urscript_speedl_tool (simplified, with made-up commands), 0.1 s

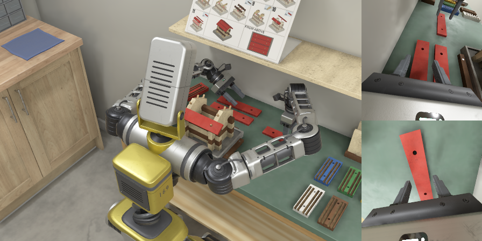R 393 1151 1204, 0 100 0, 61 0 79, 56. L 211 1157 1436, 69 52 -51, -59 0 -80, 56. Base. Camera 1198, -3 66 75, 100 4 0

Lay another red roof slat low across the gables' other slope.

right: speedl(in_tool([0.000, 0.000, 0.000, 0.00, 0.00, 0.00]), a=5)
right: rq_move(125)
left: speedl(in_tool([-0.044, 0.000, 0.030, 0.00, 0.00, 0.00]), a=5)
left: rq_move(124)
set_base([0.000, 0.000, 0.00])
